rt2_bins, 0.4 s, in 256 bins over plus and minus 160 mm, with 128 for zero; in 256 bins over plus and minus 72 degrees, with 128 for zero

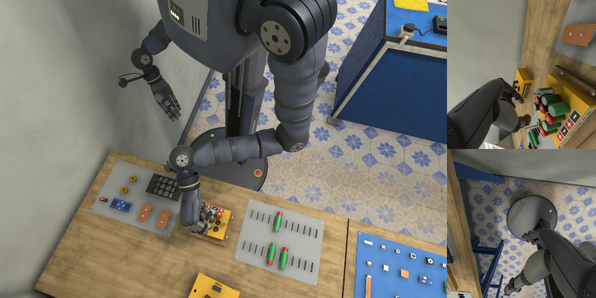R 175 -113 71, 9 92 -37, -8 -36 -93, 96, tips 15 -12 123, 21 106 124, 4 106 125, -13 107 122, -28 104 102. L 382 276 99, -18 67 -72, -96 -27 -2, 14, tips 15 -26 125, 15 -68 126, 6 -43 71, -10 -40 65, -21 -39 58. Base. Camera 424 392 847, -31 -30 -90, -68 73 -1

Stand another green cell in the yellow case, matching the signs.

0 128 128 128 128 128 128 0 128 128 128 128 128 128 128 128 128 128 128 128 128 128 128 109 163 143 118 109 146 218 128 128 128 128 128 128 128 127 129 128 128 129 128 128 129 128 128 128
